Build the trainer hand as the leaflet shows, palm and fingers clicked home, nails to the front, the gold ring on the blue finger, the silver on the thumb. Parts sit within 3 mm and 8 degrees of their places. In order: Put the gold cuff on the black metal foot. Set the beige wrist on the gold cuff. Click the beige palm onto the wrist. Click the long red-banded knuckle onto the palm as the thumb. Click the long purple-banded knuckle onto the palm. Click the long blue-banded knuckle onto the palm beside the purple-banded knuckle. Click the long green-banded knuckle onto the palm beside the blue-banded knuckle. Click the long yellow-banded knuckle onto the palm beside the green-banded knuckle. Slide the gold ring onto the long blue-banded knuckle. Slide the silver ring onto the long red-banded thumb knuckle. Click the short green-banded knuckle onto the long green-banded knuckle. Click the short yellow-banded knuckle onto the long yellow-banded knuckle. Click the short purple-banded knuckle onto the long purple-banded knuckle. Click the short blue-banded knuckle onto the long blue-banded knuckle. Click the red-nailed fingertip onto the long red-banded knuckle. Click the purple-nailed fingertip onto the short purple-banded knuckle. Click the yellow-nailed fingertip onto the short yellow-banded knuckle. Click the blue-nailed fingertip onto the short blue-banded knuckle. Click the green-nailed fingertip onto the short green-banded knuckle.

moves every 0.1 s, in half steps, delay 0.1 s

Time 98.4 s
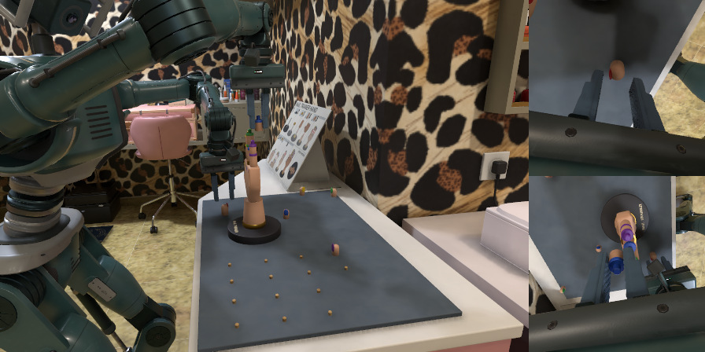C517 R495530437500600500401500484016e473487367 L469587471500600500404500474031e445513540

R491528505
R499522501
hold
hold
R500512500
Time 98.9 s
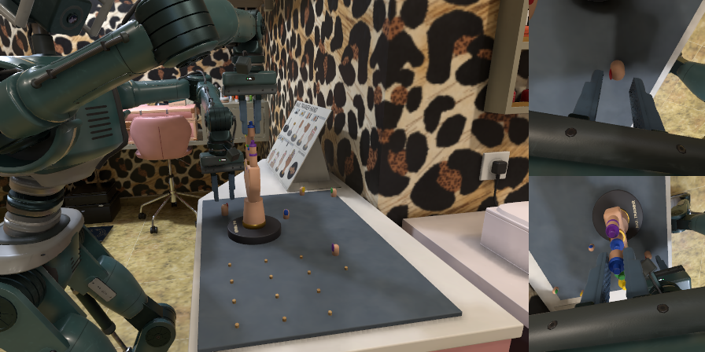C517 R492534439500600500401500484016e474488367 L469587471500600500404500474031e445513540

R501526501
R501526501
R500520500
R500514500
R500514500
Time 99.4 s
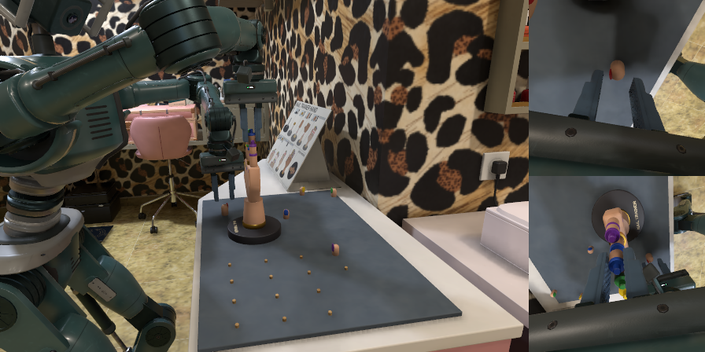C517 R492539439500600500401500484016e474490367 L469587471500600500404500474031e445513540

R500516500
R500518500
R500518500500500500500
R500518500
hold
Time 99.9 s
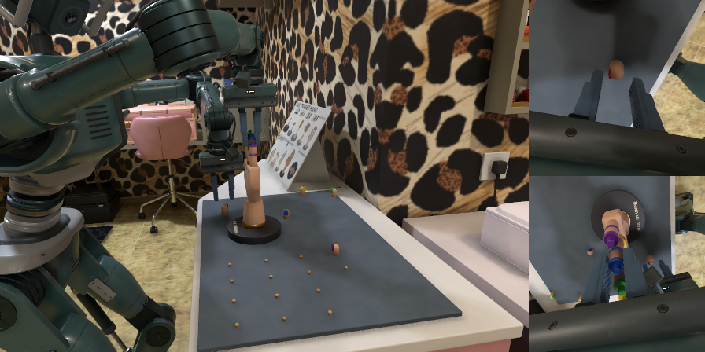C517 R492541439500600500401501484016e475491367 L468587471500600500404500474031e445513540

hold
R500508500 L500524500500508500500
R500502500500500500510 L500548500499516501500
R500500500500500500509 L500550500499512501500
L500536500500504500468
R500498500 L500520500
